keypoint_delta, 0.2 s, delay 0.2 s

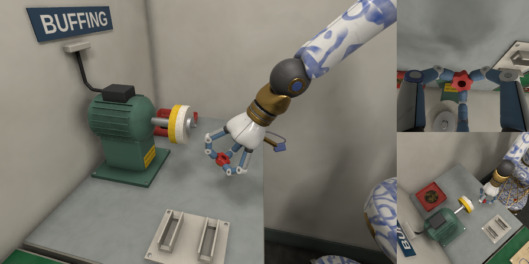R 56 345 435, -48 87 9, -55 -22 -81, 32, tips 0 -25 132, 19 11 132, -21 12 132. Base. Camera 427, 0 51 86, 100 0 0

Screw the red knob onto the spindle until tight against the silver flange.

R518501504422443506472474517t500518488i475485479m525487480 B500500500
